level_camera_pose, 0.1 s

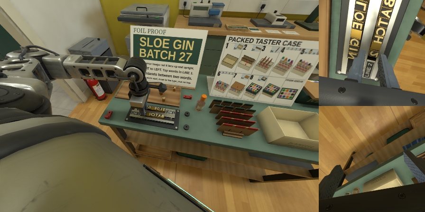R 418 198 -43, 0 100 0, -85 0 52, 110. L -71 396 285, 1 100 0, -17 0 -98, 25. Base. Head 31 52. Camera 454, 0 79 62, 100 0 0
R604549239500600500415500552110 L482599321501600500483500402025 B500500500 E500500

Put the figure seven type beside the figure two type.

L486596328501600500493500400025
